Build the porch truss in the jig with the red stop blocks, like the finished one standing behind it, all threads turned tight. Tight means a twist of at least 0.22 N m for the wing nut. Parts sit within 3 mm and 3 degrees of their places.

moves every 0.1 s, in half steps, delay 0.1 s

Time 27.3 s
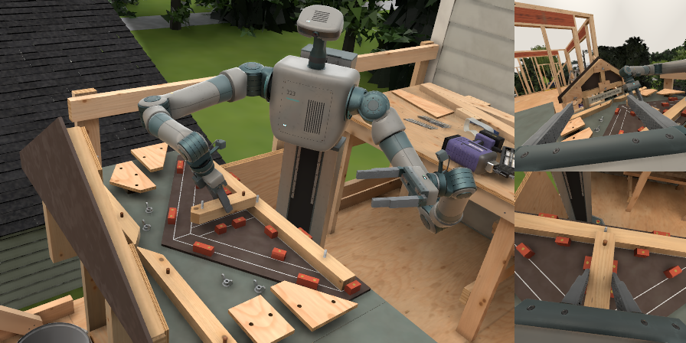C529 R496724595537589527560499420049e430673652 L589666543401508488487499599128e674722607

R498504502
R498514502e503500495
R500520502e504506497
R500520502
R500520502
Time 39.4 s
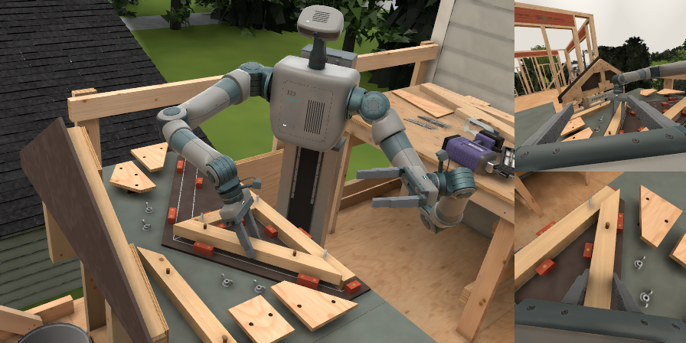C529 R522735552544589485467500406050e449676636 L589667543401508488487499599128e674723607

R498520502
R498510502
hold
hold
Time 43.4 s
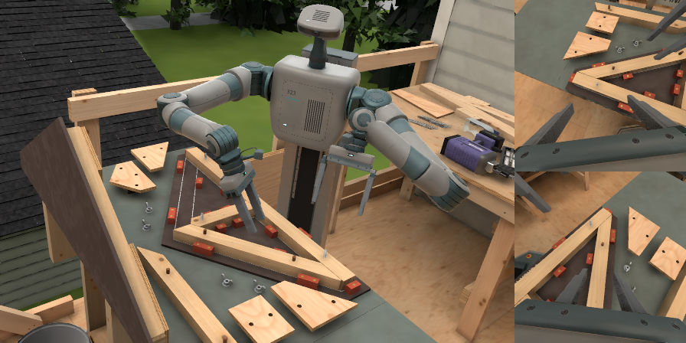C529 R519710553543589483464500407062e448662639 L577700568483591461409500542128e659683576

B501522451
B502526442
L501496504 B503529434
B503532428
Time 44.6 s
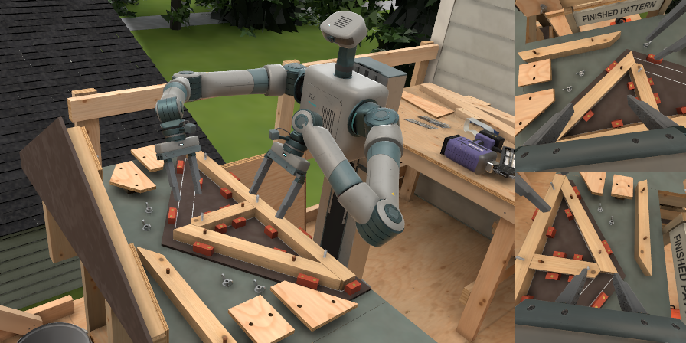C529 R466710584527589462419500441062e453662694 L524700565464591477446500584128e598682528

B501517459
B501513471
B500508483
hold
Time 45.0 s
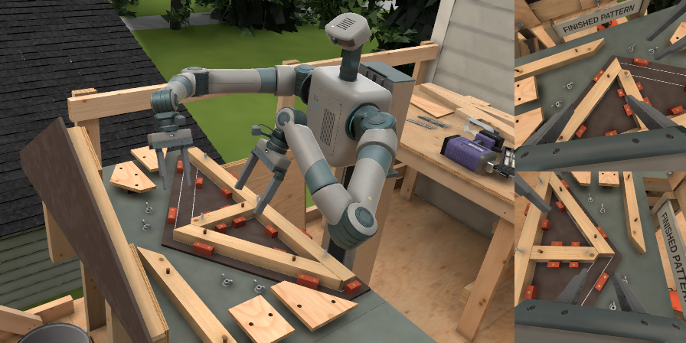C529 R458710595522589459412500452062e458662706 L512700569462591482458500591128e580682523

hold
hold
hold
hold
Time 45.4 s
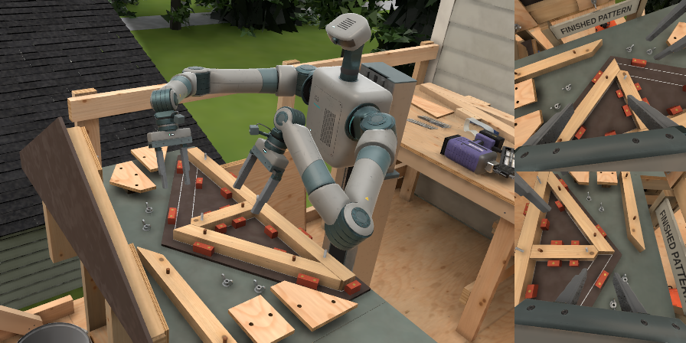C529 R457710596522589459412500453062e459662706 L511700569462591482459500591128e579682522

hold
hold
hold
R482494527500520500500 L490504475500482500460e511484492
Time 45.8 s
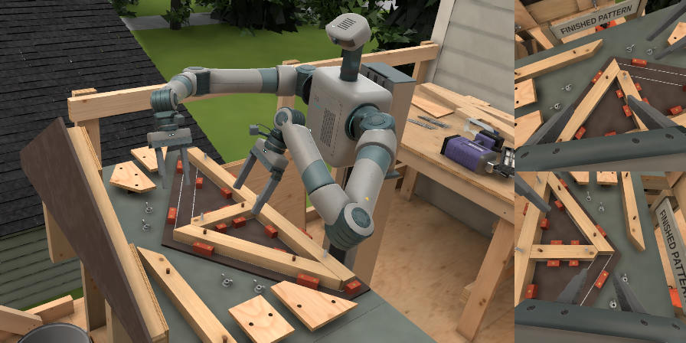C529 R457710596522589459412500453062e459662706 L511700569462591482459500591128e579682522

R459492552502542498500 L478510444500462500460e516466488
R435488582503566495500 L466518412498440502460e516448488
R423488598503578495500 L458520399498428502472e509440489
R416486607503586495500 L456522385496422503500e501438492
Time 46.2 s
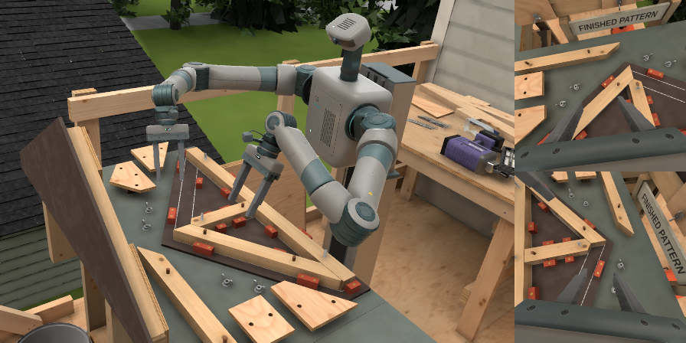C529 R447709607509589456401502484062e457659720 L506703556469591472434500575064e582675520

R414486609503588495500 L455524381496420503500e488436498
R412486609501590494500 L455524379496418503500e474438504
R412486611501590494500e500488555 L455524381496418503500e463438509
R413488613499590494500e506486574 L457524383496418503500e452436517
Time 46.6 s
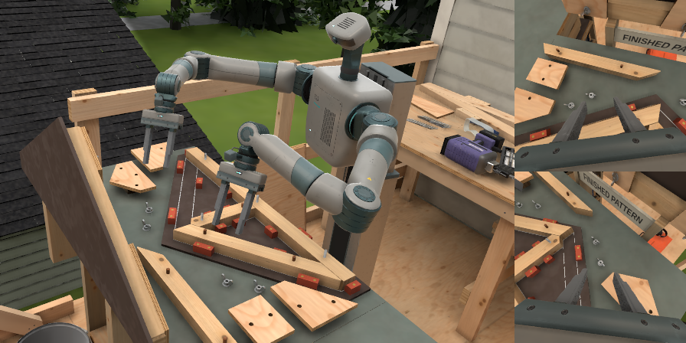C529 R432707626488590458407505537062e457655737 L498708535486590459406501535064e579664520

R415486615499590494500e507482566 L458524385496418503500e441438524
R415486617497590494500e509480561 L458522385494418503500e428452532
R419486614497588494500e509484547 L458520389494418503500e418480538
R424488605497582494500 L459520395496424501500e411502545
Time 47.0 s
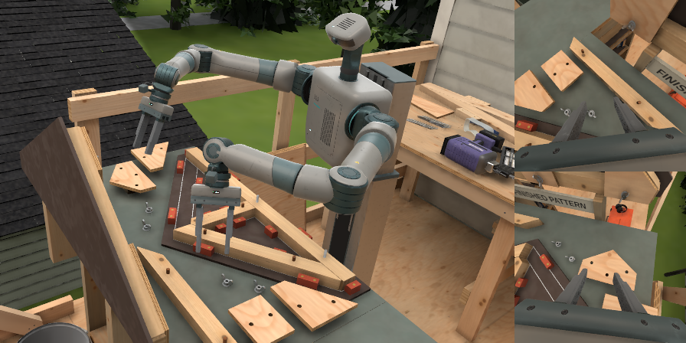C529 R417705645471590468440509579062e458652749 L490713515507589456401501486064e568655524

R431488596497574496500 L462522404496430501500e402510554
R441488585497566496500 L466528418496438501500
R452492575498558498500 L472538431496446501500
R465488553500540498500 L479538450496460501500
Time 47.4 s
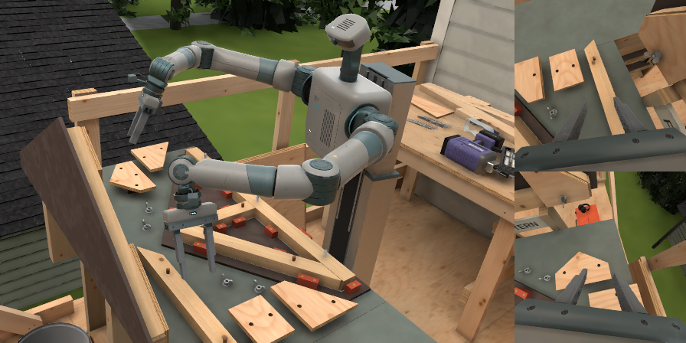C529 R406704661462591480478512597062e460651754 L484718499525589461414501448064e553657533

R482494531500522500500 L490540473
L496530488498490502500
L500516498498498502500
hold
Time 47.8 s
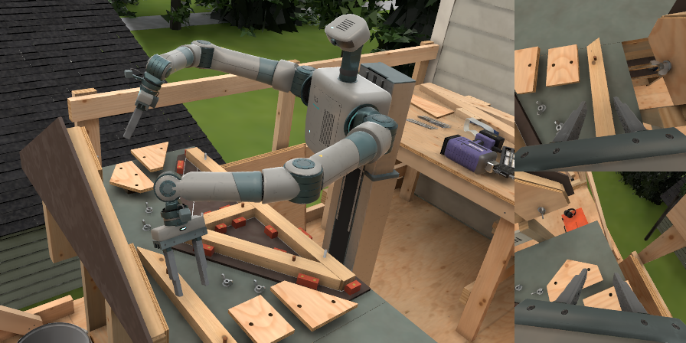C529 R403703665461591484488512598062e460651755 L482724495529589463420500439064e547661537

hold
L502500502
hold
hold
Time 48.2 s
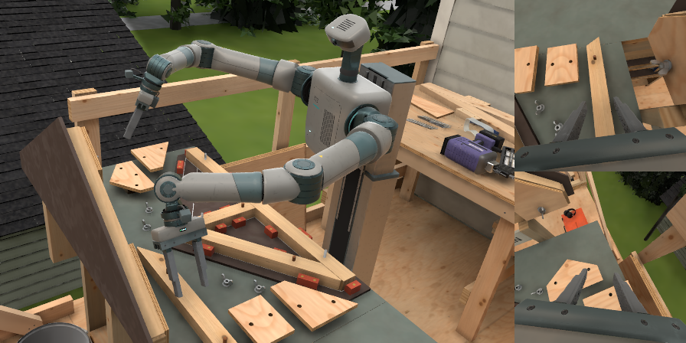C529 R403703665461591484487512598062e460651755 L482724495528588463420500440064e547661537

hold
R504498499 L504498501
hold
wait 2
R502498500 L502520500
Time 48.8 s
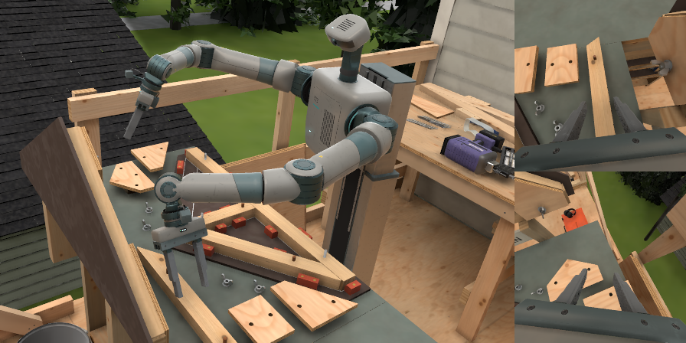C529 R403703664461591484487512598062e460651755 L482724495528588463420500440064e547661537

L502544500
L502564502
L502566502
L504560501
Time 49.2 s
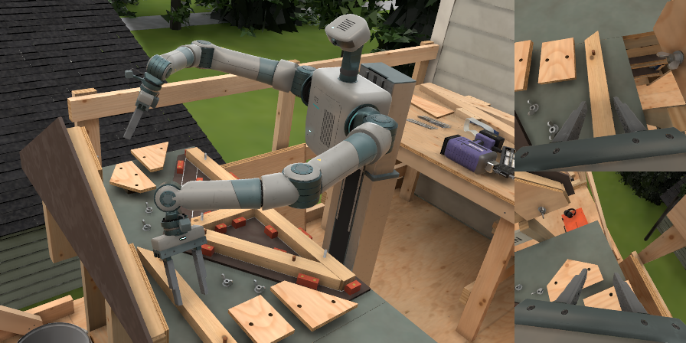C529 R403703664461591484487512598062e460651755 L482734495528588463420500440064e547666538

L502548502
L502530502
hold
hold
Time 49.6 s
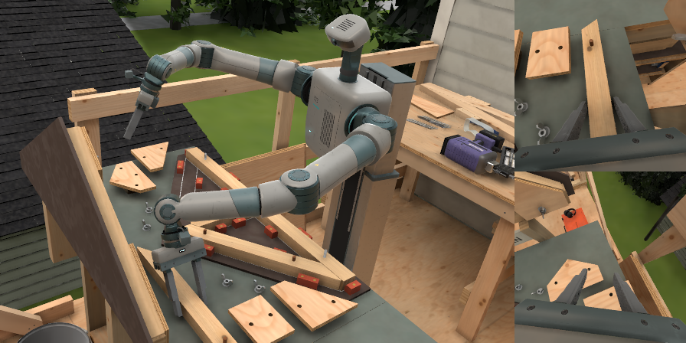C529 R403703664461591484487512598062e460651755 L482740495528588463420500440064e546669538

L504498501500500500460
L504498501500500500460
L502498502500500500460
L502498502500500500490
L502498502500500500490
L502498502500500500490
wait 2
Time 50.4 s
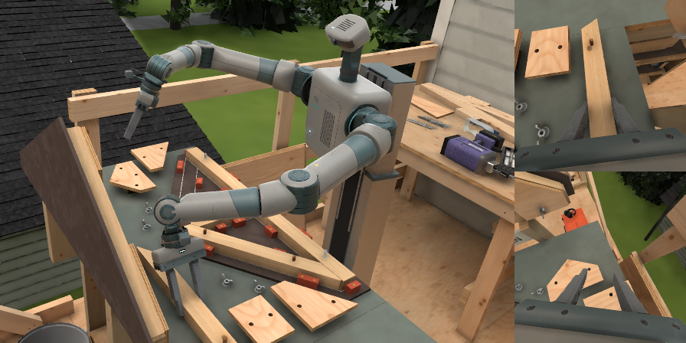C529 R403703664461591484487512598062e460651755 L482740495528588463420500440050e546670538

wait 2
L504466501
L503432504
L503392506
L501374520
L495390551500506500500
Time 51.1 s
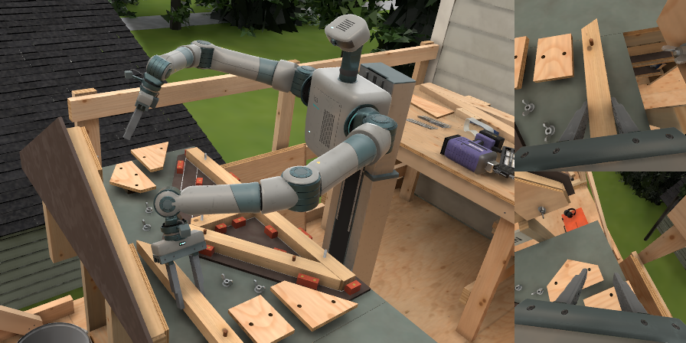C529 R403703664461591484487512598062e460651755 L482729495528588463420500440050e548662537

L488420588500510500500
L482456616500514500500e495466507
L482478630500516500500e484452514
L483492636500518500500e479444521
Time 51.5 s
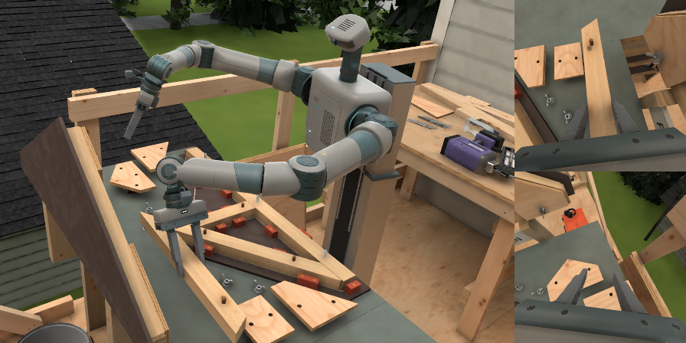C529 R403703664461591484487512598062e460651755 L480717507526588461417500444050e549657536

L483498640502518500500e466452531
L481498638502516500500e463458537
L481498638502516498500e456468545
L481496638500516500500e451464551
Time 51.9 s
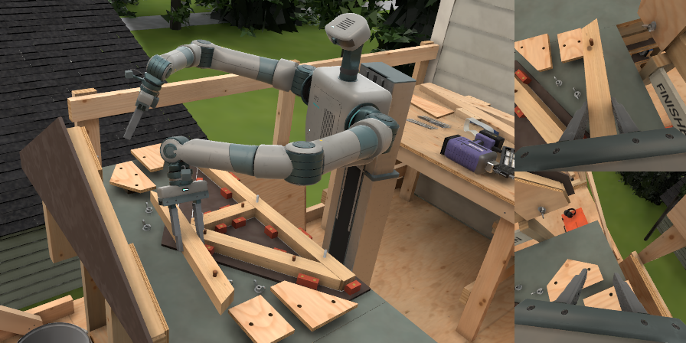C529 R403703664461591484487512598062e460650755 L477716531522588459412500453050e545648540

L481498640500518500500e449468556
L481496638500518500500e448472560
L483496638502516500500
L481496636502516500500
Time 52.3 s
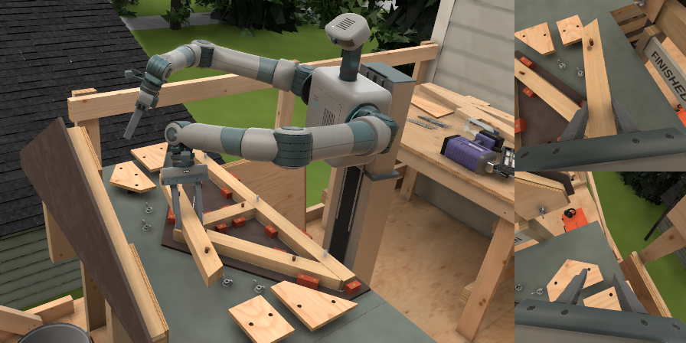C529 R403703664461591484487512598062e460650755 L473716554518588456407500462050e538641548

L481496636502516500500e445486572
L481498636500518500500e445476582
L483496636500518500500e445480586
L483496636500518500500e448490588
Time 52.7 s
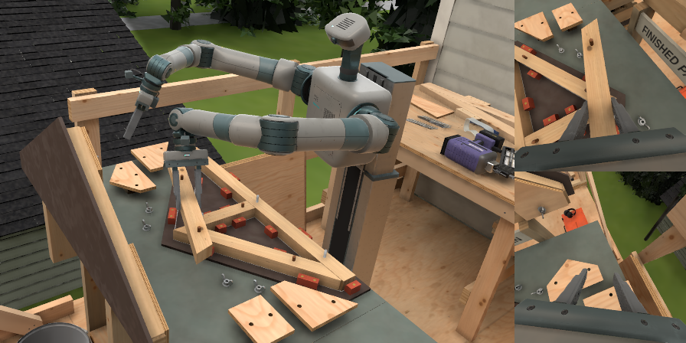C529 R403703664461591484487512598062e460650755 L468716581513588455404500473050e526637564

L483494636500516500500
L480494634500516500500
L482496634502516500500
R504496499 L482500634502518502500
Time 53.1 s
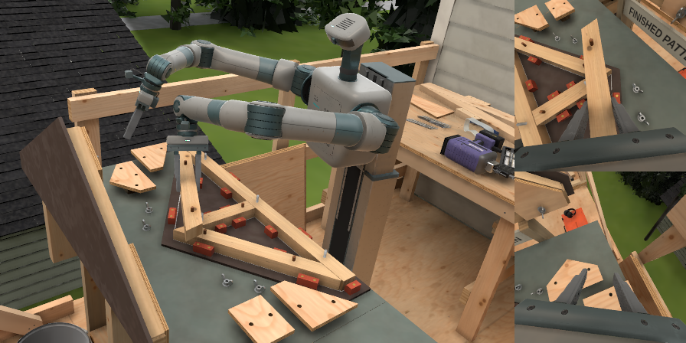C529 R403703664461591484487512598062e460650755 L465716605509588454402500482050e518637580

L483506627500518502500
L487526607500514502500
L491544578500510500500
L496552543
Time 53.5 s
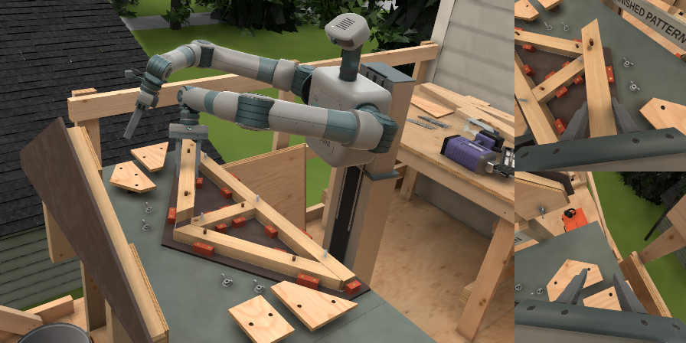C529 R403703665461591484487512598062e460650755 L462718624504588453400500491050e513639592

L500544518
L503526504
hold
hold
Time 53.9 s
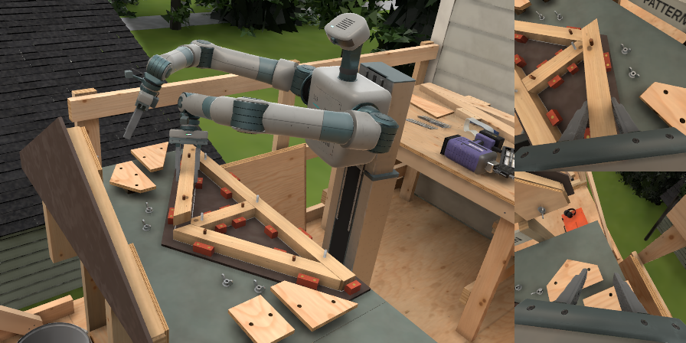C529 R403703664461591484487512598062e460650754 L461727630504588453400501493050e511644597

hold
hold
hold
hold
hold
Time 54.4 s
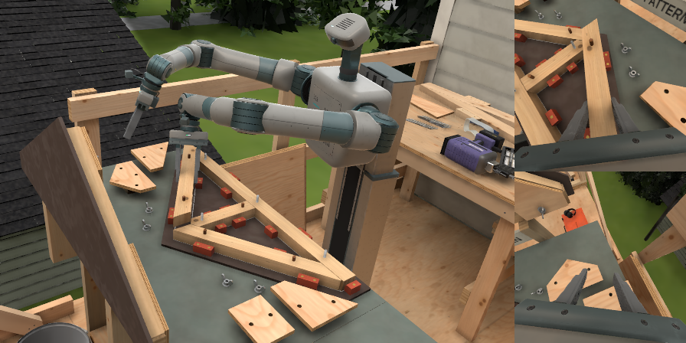C529 R403703664461591484487512598062e460650755 L461727630503588453400500494050e510645597

L504494497
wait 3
L504502499
L504510497
L506518497
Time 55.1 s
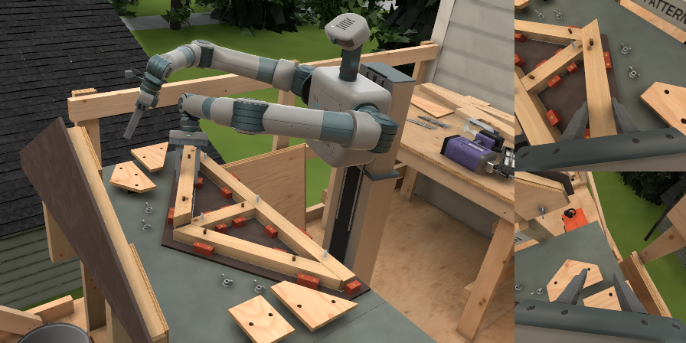C529 R403703664461591484487512598062e460650755 L461728629503588453400500494050e510645597

L508520499
L508522499500502500500
L506524501
L504528499
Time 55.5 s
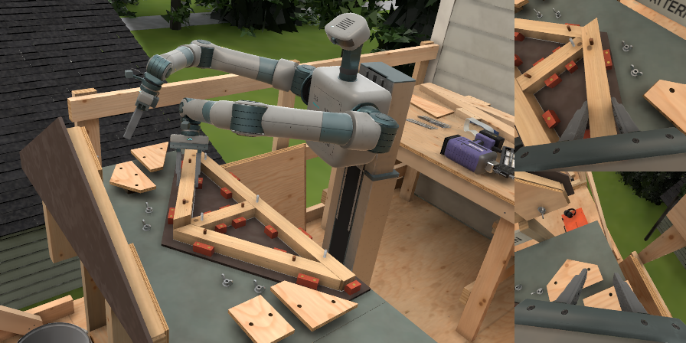C529 R403703665461591484487512598062e460650755 L462732629503588452400500494050e510647597

L504530499
L503526495
L504522499
hold
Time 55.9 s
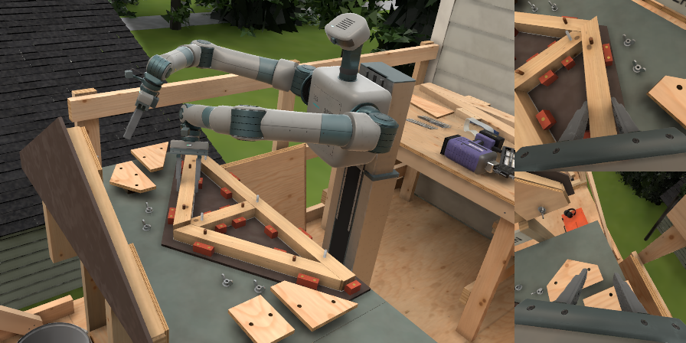C529 R403703664461591484487512598062e460650755 L462737629503589454400500495050e510651596

hold
L502498498494500501500
hold
hold
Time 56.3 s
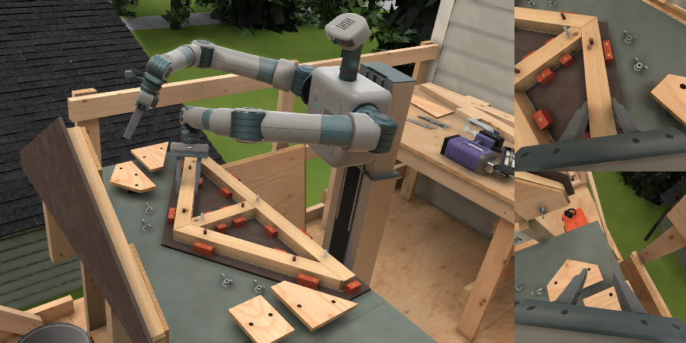C529 R403703664461591484487512598062e460650755 L462738629503589454400500494050e510651596

L502498498498500500512
hold
hold
L504498499
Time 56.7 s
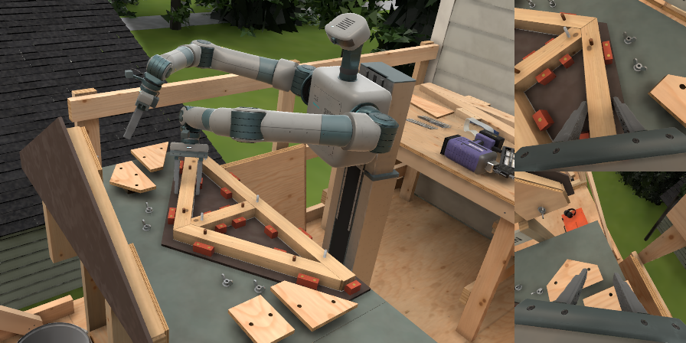C529 R403703665461591484487512598062e460650755 L461738629503589454400500494062e510651596

hold
hold
R513510508503522494540 L504466499
R523524521504544485540 L504432497
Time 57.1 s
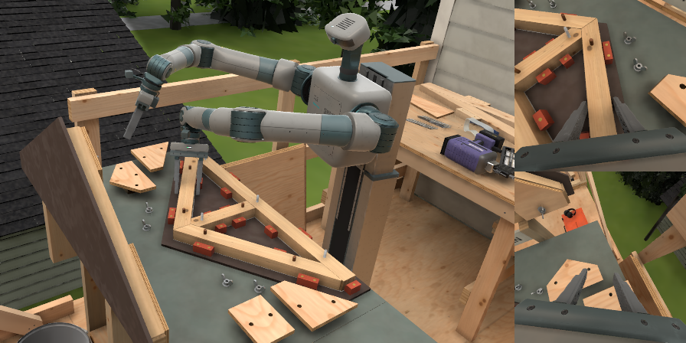C529 R403703665461591484488512599062e460650755 L462738629503588453400500494062e510651597

R534540530505568477540 L508396487500502500500
R543546534502582473527 L517386473500506500500
R547550536500588472500e494514471 L530402441500516502500
R549552536496592470500 L546430413503524504500
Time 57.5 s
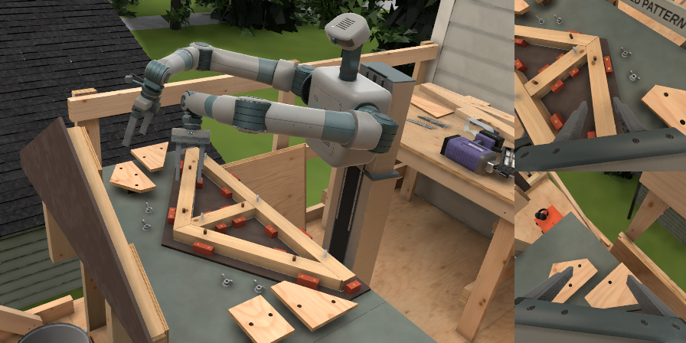C529 R409710670471596500529509595128e458652750 L463721627501588453400500497062e512642593

R551552533492592471500 L557456389503530504500
R549550532488590471500 L562470380505532503500
R544544528487582476500 L562476380505534503500e588470363
R538540525487572480500 L562476382505534503500
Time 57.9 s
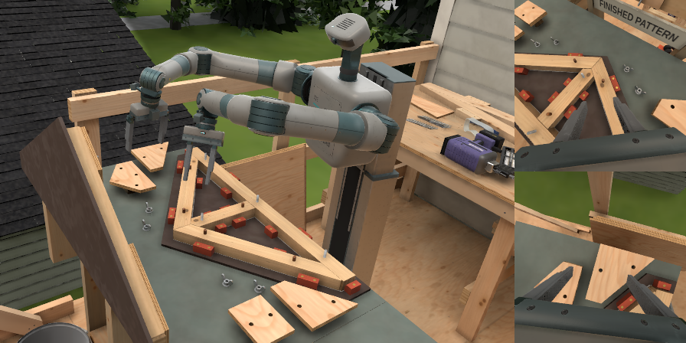C529 R418721676492600505580503560128e458657751 L473713605489589457402496518062e527631566

R530530516488556486500 L565476384503534504500
R522520511491540491500 L564478382503534504500
R515510504495522495500 L564478382505534503500
R508502501498510498500 L562478380504534501500e640506388
